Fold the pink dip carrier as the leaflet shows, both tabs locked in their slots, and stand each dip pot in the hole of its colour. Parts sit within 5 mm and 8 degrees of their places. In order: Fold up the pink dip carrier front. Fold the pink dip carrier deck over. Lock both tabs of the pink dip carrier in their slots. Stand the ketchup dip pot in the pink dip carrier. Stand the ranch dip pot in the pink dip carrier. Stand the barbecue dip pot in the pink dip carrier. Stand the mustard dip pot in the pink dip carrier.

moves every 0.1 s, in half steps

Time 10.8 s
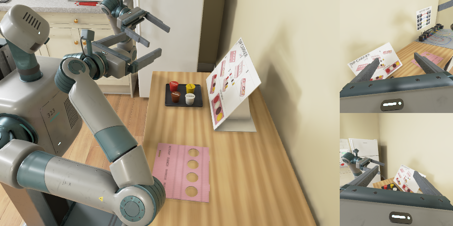C539 R488590447554507584583511445128e493638340 L498616515580529448443511419128e449671588

R497498499 L497498499
B498503499
B493509495
B486518489
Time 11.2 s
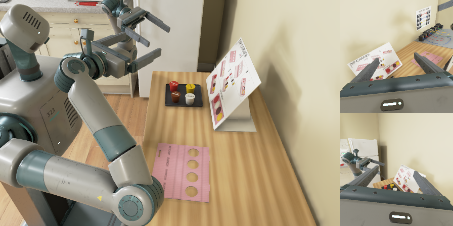C539 R487590448555507583582512444128e492638341 L498616516580529447442511419128e449671589

B479527485
B474536481
R495498504 B469542477
B465547474
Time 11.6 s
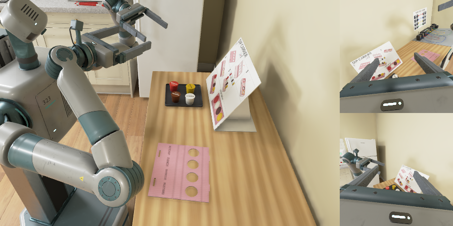C539 R480590459559507580579511440128e479637352 L495616526577529443438511422128e450671602

B463550472
B462553471
B462553470
B462551471
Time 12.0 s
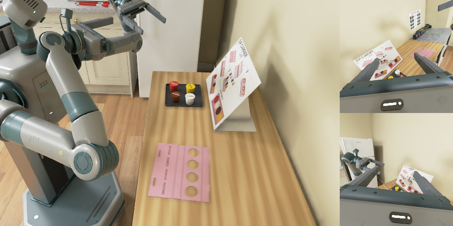C539 R471590477566507575574511433128e460638370 L491616543571529436431511428128e453672621

B465548473
B468543476
B473537480
B478529484
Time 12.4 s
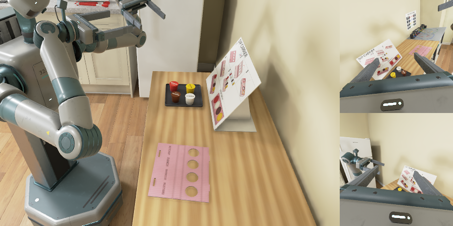C539 R463590494572507569568511428128e445638386 L489616558566529431426511434128e457671638

B484521488
B491512493
hold
hold
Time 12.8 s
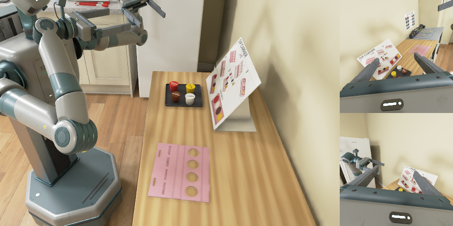C539 R462590498573507568567511426128e441638392 L489616561565529429425511435128e459671643

hold
hold
hold
hold
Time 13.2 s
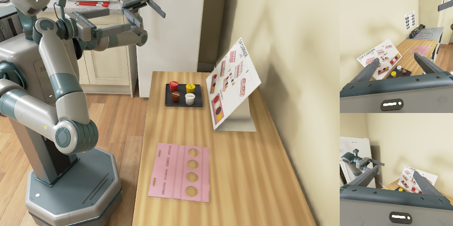C539 R462590497573507568567511427128e441638392 L489616561565529430425511435128e459671643

hold
hold
R526512484498506505490 L539500507493502505494
R555526470495510508479 L582504514485504512488
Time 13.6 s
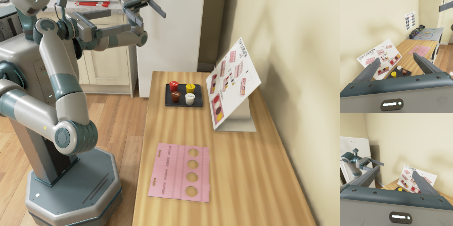C539 R464591496574508567566512425107e441638392 L492616561564529429424509436116e459672643

R578540457494514513500 L618514513480506516500
R586544450492516514490 L630526504481508518494
R583546447493516515500 L629534491485508516500
R577548445491516516489 L624542478489508515495
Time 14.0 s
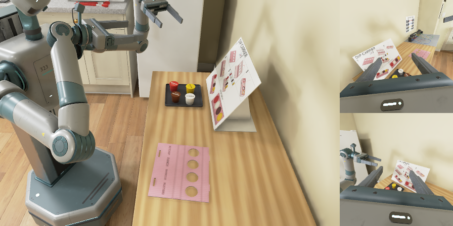C539 R479599489578517560558513420086e439644388 L513620562557527422420494440105e460680639

R575552444491516516500 L619548465493508515500
R574556442490516514490 L614554452495510515494
R572558441490516514500 L607558438497512514500
R567560440490514514490 L599560428499512513494
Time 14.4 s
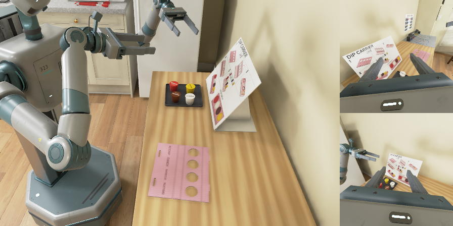C539 R492608479581528551549514414066e436648385 L533629554548530418417485446093e462680637

R564562439491514516500 L588562417502512512500
R560564439491514516489 L579562410504514511494
R556568438491514516500 L572562402508514510500
R553572437491514516490 L563562397508516510494e570484443
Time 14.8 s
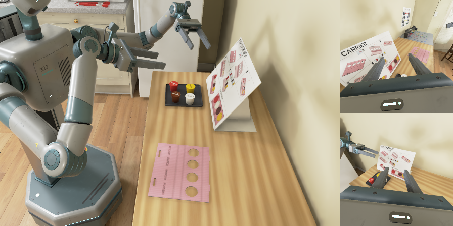C539 R501618470582537544542513410055e433652382 L545639541540534415415481452087e469675634

R549574437491512516500 L554562389510516509500e578500423
R544576436489512515489 L546560384511518506494e581512405
R538578436489510515500 L537558379513518506500
R534580438489510515490 L529558375514520503494
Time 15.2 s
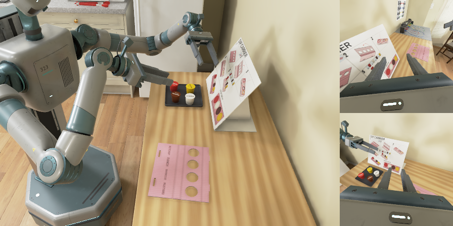C539 R511633459580548535534511407024e429656379 L555651520528542414411479461069e482675620

R530582439491510516500 L521556374516520502500
R528584438491510516489 L514556375518522502495
R524586439491510516500 L507556373520522501500
R521586438490510514494 L503556373519522499494
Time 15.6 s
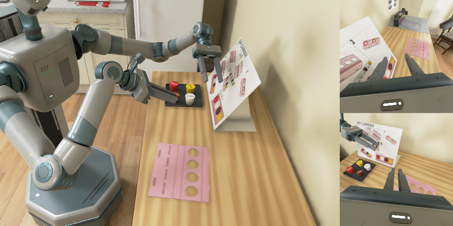C539 R516647449577557528528509404004e426661376 L558661499516551416406481471058e493676602

R517588438490508514500 L496558373520522497500
R513588439490508514495 L490558373522522496500
R509590441490508514500 L485558375524524495500
R506592442490508514500 L478558376526524494500
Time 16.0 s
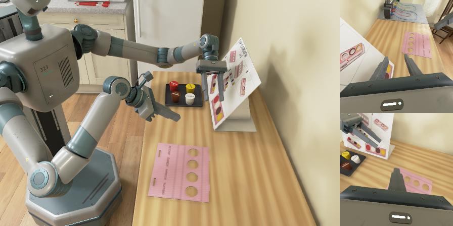C539 R519663439573564521523506403000e421666374 L557671478506561421403485482058e501675584

R505592445490506514500 L473560380525526493500e528486376
R502592444492506514500 L470562381526526490497
R498592445492506514500 L467564384528528489500
R496592446492506514500 L463566386531528486500
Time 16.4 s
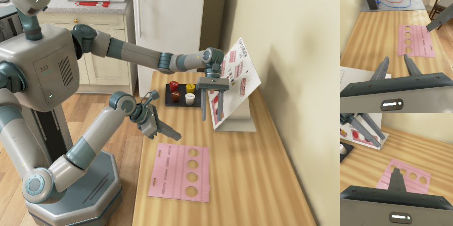C539 R520678429569571516519503402000e417671372 L553682458497573431400492495055e505672564

R493594447490506514500 L461568393533528485500
R492590450492506514500 L461564404532526483500
R493562466 L471544434523520487500
R495532482498502505500 L483522466
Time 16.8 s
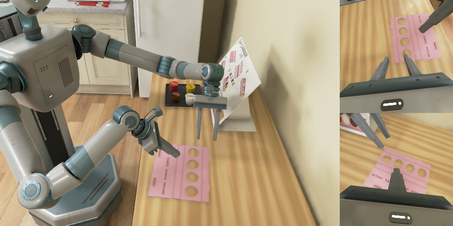C539 R519692422564576511517501401000e413675370 L547692443495583445400499509055e506668546

hold
R498500501498500501500
hold
hold
hold
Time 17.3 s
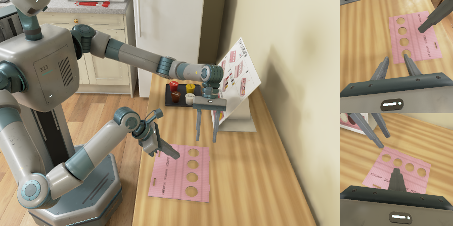C539 R519693421563577510516500401000e412675370 L547693442495584446400500510055e506668544

hold
R497494503 L498496501
hold
L496496501
L496496501
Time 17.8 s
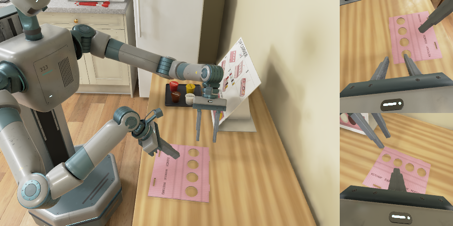C539 R519692422564577510516500401000e412675370 L547693442495584446400500510055e506668544

hold
hold
R495486482 L497484482
R494476468500502500500 L496474467
R494476468 L493474466
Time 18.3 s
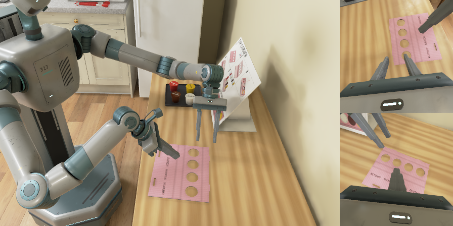C539 R519691420564577510516500401000e412674369 L547691440495584446400500510055e506666542

R495486481 L495486481
hold
L501496502500502500500
hold
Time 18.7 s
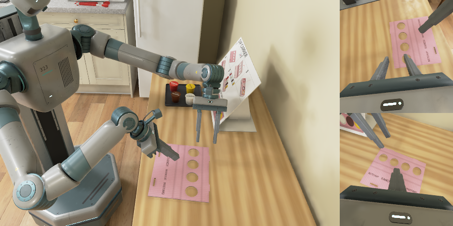C539 R518689417563577510516500401000e411673368 L547689437495584446401500510055e506665540

hold
hold
R504516500 L496536491
R511534500 L495570482
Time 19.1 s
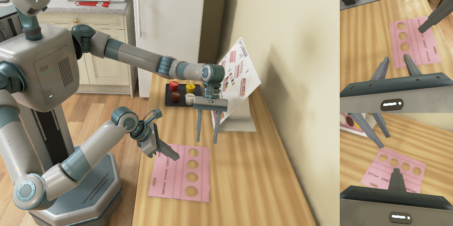C539 R518690417564577510516500401000e411673368 L547690437494584446401500511055e506665539

R515548501 L495586482
R515550501 L496572491e486542490
R513540499 L497548497
R509530501 L496530501
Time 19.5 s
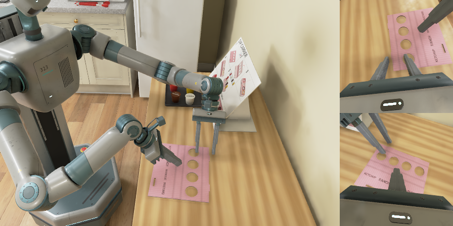C539 R521698417563577510516500401000e411677370 L546703435494584446401500511055e504672538

R504522500 L498516501
R503516501 L498506501500498500473
R500516500 L498506501
R500520500
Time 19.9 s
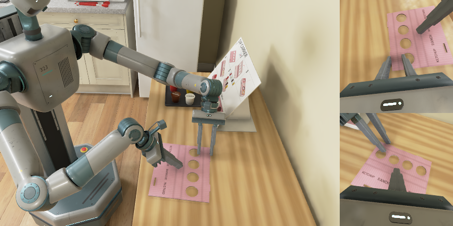C539 R522701417564577510516500401000e410679371 L547704435495584446401500510038e504673539

R498524501
R498528501
R498522501
hold
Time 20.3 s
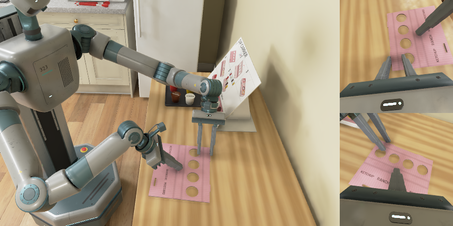C539 R522703417565576510516500401000e409681371 L547704435495584445400500510038e504673538

L496504500
hold
hold
L496492500499502487500
R500520500500502504500 L496480500498502473500
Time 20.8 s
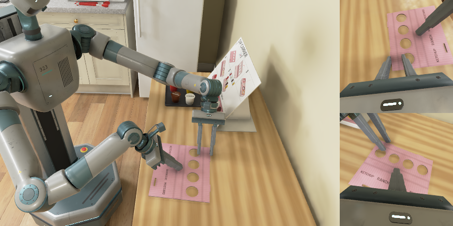C539 R522704417565575510516500401000e409681371 L547704435496584445400502510038e504673539

L494470500496502461500
L492464501496502456500
L490466502496502455500
L487466501496502455500
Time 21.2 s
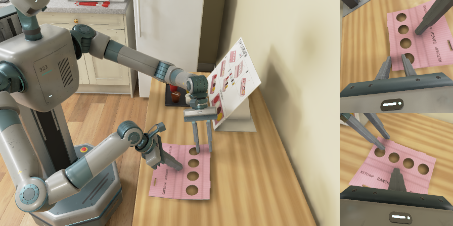C539 R522703417565576510515500401000e409681371 L546699435517581444404526509038e504675546

L485468501496504455500
L484470502496504455500
L479472502496504455500
L477472502496504455500
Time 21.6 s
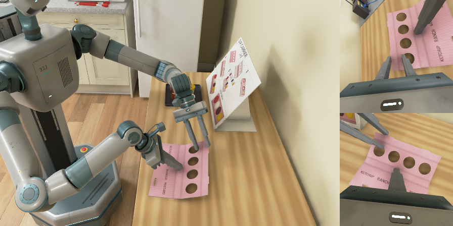C539 R522703417565576510515500401000e409681371 L544695435536573442413549508038e503678551

L475476503496504455500e489528521
L475480503496504461500
L482486503498504473500
L487496501501504491518
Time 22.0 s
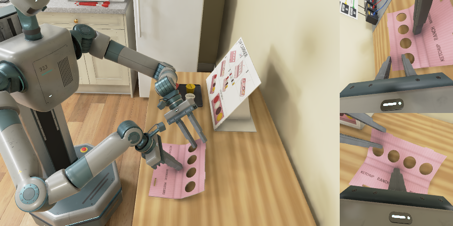C539 R522703417565576510515500401000e409681371 L541690435554559440430571506038e502682555

L494506500503504514500
L500510500505502530500
L509512501505500541500
L513512499507500547500
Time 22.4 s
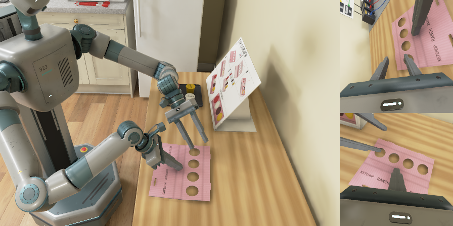C539 R522704417565576510515500401000e409681371 L540692435546566440422562508056e503680554

L515510499505500547500
L516508496505500547500
L515512499505500547500
L516514498505500547500
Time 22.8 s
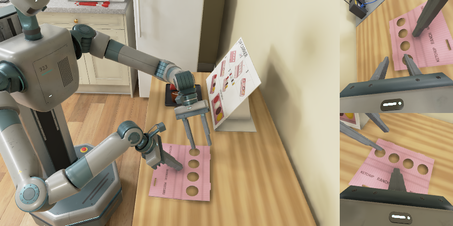C539 R522704417565576510515500401000e409681371 L543694435526578443408538510056e504675549

L515518499506500549500
L513520499505500547500
L508524499505500547500
L506526500505500547500
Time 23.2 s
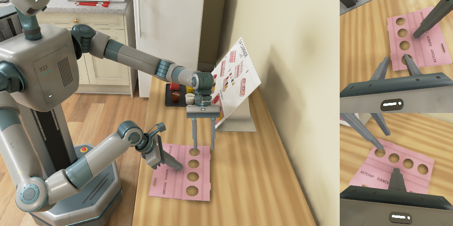C539 R522704417565576510515500401000e409681371 L545697435503584445401511511056e505671542

L502524499505500547500
L498522501505500547500
L490512502504500545500
L484504502505500541500
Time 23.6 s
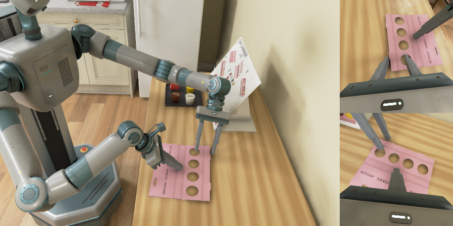C539 R522704417565576510515500401000e409681371 L545701435479583448402483511056e504666532

L482484503504500528500
L481466501503500518500
L475452501
L468442501
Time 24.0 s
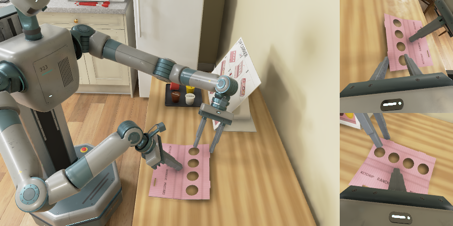C539 R522704417564576510515500401000e409681371 L544697435469580449405470510058e505661528

L460442502499500498500
L452446503500502494500
L444456504498502490500e504522528
L441468503500502489460
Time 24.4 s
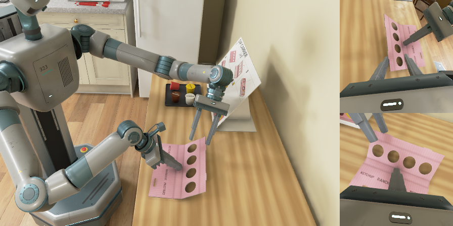C539 R521703417564576510515500401000e409681371 L538687436473581448404475510058e506661533

L451484501499502492460
R504518500 L465498498501502497460
R504506500 L478514498503502501480
R498494501
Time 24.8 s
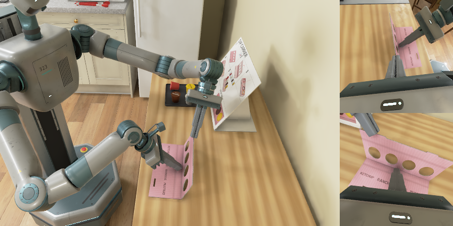C539 R521704417564576509515500401000e409681371 L533682437478582447402480509002e506663537

R465484505
R431478509 L489520498503504503500
R413480512
R419488512
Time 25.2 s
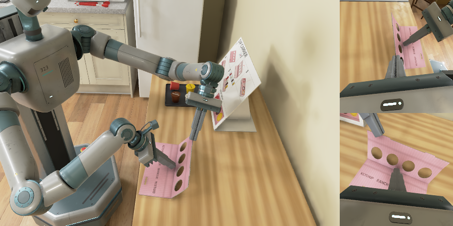C539 R513702417564577509515500401000e405681367 L533685436475582448403477511002e506664536

R447496507 L496500501
hold
hold
R496500501
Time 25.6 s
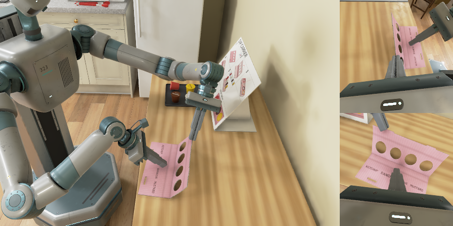C539 R507701418564577509515500401000e401682365 L532685436475582448403477511002e506664536

hold
hold
R523498498500502500500
R543500494500504500500
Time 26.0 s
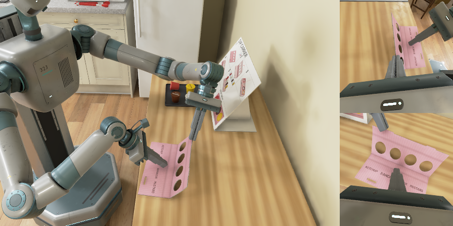C539 R508701418564577509514500401000e401682366 L532685436475582448403478511002e506664536

R545508494
R531516497
R513524499e502508506 L490494502499502498500
R504526500 L481488501499504498500
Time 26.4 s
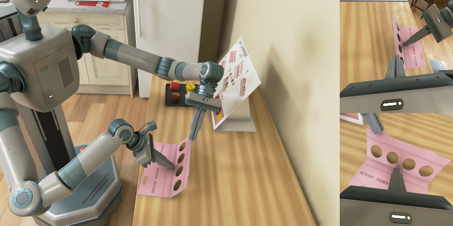C539 R514703417564577508513500401000e405682368 L532684436475582448403478511002e506664536

R498522501 L472484500
L468486501
L470488501
L473490502
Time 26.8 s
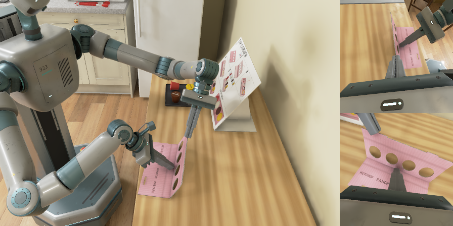C539 R514703417565576508513500401000e404682368 L527682437475582448403479512002e506665537

L478494500
hold
hold
hold
hold
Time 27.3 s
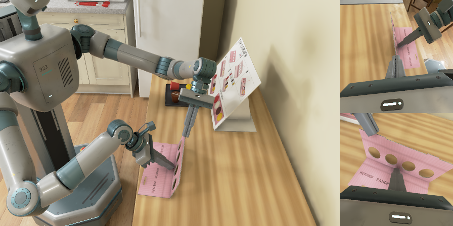C539 R514703417565576508513500401000e404682368 L525681437475582448403479512002e506665538

L497500497501500502513
hold
hold
L497500499
L495504498
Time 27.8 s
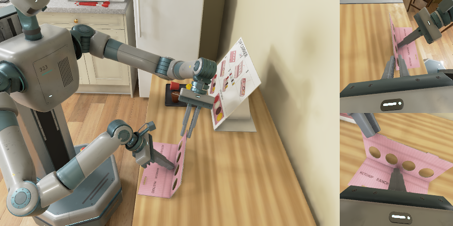C539 R514703417565576508513500401000e404682368 L525681437475582449403478512015e506665538

L491512499
L487518499500500500500
L487522499
L491516499
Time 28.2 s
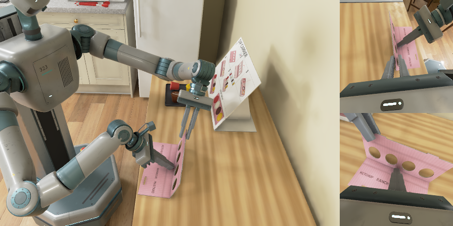C539 R514703417565575508513500401000e404682368 L524684437475582448403478512015e506667538

hold
hold
hold
L498500501500500500485
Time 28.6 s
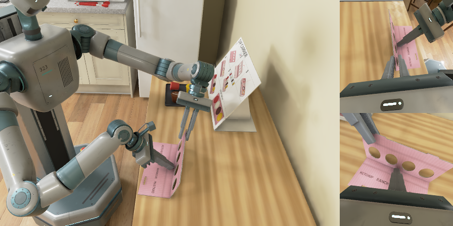C539 R514703417565575508513500401000e404682368 L524685437475582448403478512015e505668539

hold
hold
hold
R498514501
R494500502
